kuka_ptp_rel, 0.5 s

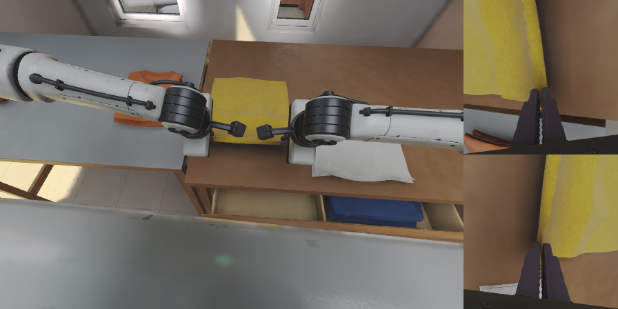R joints 74 37 -94 121 45 -83 -3, 458 -113 206, 45 1 -89, 89 2 45, 4. L joints 85 33 -105 121 50 -79 8, 453 102 208, 45 1 -89, -89 -2 -45, 5. Torso joints 373. Base. Head 6 60. Camera 136 7 670, 50 5 -87, 10 -100 0

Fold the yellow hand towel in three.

R: PTP_REL {A1 -6.22, A2 0.07, A3 -8.37, A4 7.17, A5 -19.29, A6 -2.88, A7 10.97}
R: GRIP(0.0)
L: PTP_REL {A1 -6.87, A2 -1.93, A3 -6.99, A4 6.75, A5 -18.64, A6 -6.01, A7 12.30}
L: GRIP(6.7)
SET_torso({t1 2.0})
